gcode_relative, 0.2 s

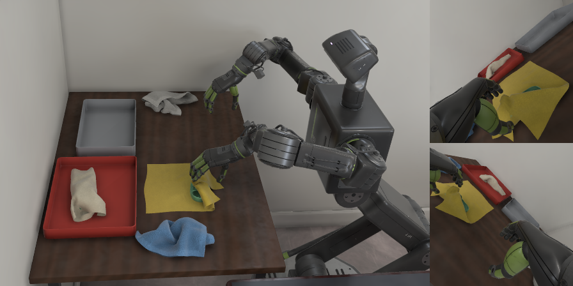R 375 -255 955, 1 -1 -100, 98 21 1, 70, tips 15 5 124, 21 90 126, 4 89 125, -13 90 121, -28 92 108. L 453 23 870, 26 -1 -97, -96 4 -26, 68, tips 15 -7 124, 21 -90 125, 4 -89 125, -13 -88 122, -28 -90 109. Base. Camera 640 1392 1935, -12 -82 -56, -99 11 6

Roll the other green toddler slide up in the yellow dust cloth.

T1 G91 G1 X0.0 Y0.0 Z0.0 A0.0 B0.0 C0.0 S69.8
T2 G91 G1 X0.2 Y0.8 Z-9.6 A0.3 B-0.6 C-0.1 S57.8
T2 M100 (thumb) 0.3 -5.9 0.0
T2 M100 (index) 0.4 3.2 0.4
T2 M100 (middle) 0.0 1.1 0.0
T2 M100 (ring) 0.0 1.2 0.0
T2 M100 (little) 0.0 1.5 0.4
